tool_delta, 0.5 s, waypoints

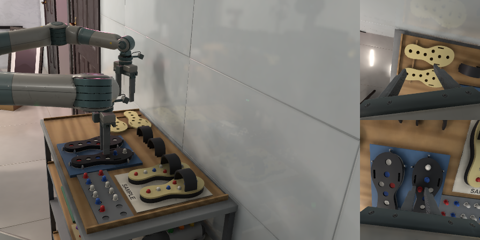R -248 667 1290, -1 100 0, 44 1 -90, 28. L -230 592 1719, 0 100 0, 71 0 -70, 90. Base. Camera 726, 3 38 93, 100 -7 0

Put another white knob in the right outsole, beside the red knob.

R466684479500500500500 L500500499 B500500500
